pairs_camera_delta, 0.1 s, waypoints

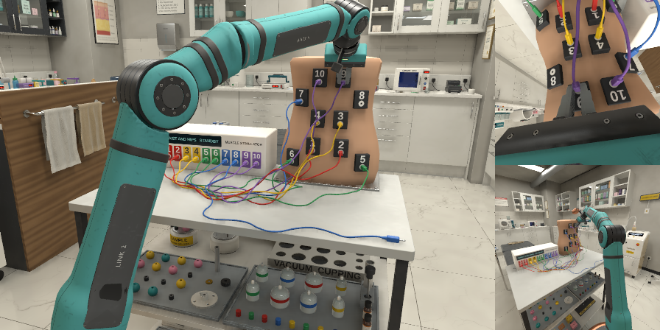R 290 -260 1136, 16 49 85, -97 -7 23, 12. Camera 411, 0 -96 -27

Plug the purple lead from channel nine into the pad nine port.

position x=+3 y=-3 z=+14 rotation rx=-0.3 ry=+0.3 rz=+0.1 grip=-12
